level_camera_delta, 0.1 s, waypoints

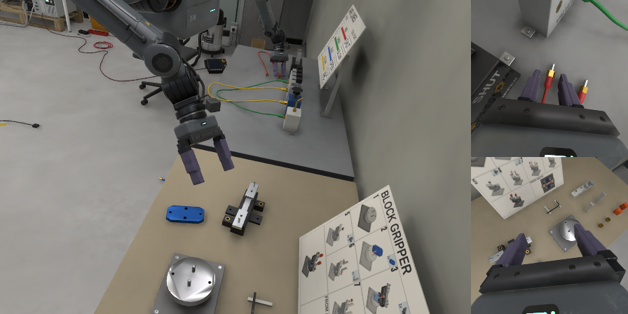R 11 475 542, 45 70 -55, -64 -18 -75, 94. L 350 716 1718, 14 79 -60, -97 0 -24, 37. Base. Camera 1556, 8 62 78, 99 -13 0

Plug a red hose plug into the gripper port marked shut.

R500500500501500500500 L500499501500500500464 B500500500
